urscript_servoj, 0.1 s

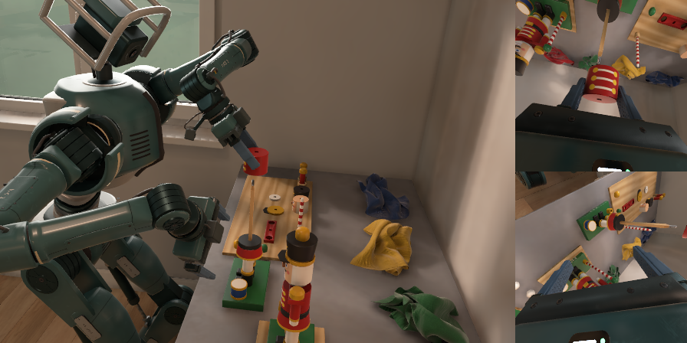R joints 132 100 -126 126 -63 66 -145, 356 -284 978, 26 63 -73, 10 73 67, 110. L joints 120 2 -91 107 81 -92 104, 404 -74 1084, 64 0 -77, 0 100 1, 55. Torso joints 344. Base. Camera 500 -1062 1501, -8 91 -41, 99 11 5
servoj([2.3092, 1.7427, -2.1996, 2.1965, -1.1062, 1.1433, -2.5247]) # right
rq_move(0) # right
servoj([2.0986, 0.0417, -1.5827, 1.8676, 1.4076, -1.6023, 1.8188]) # left
rq_move(128) # left
set_torso([0.344])
set_base([0.000, 0.000, 0.0000])

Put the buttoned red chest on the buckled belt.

servoj([2.3095, 1.7430, -2.1995, 2.1974, -1.1062, 1.1429, -2.5241]) # right
servoj([2.0906, -0.0054, -1.5844, 1.8453, 1.3973, -1.6026, 1.8446]) # left
rq_move(148) # left
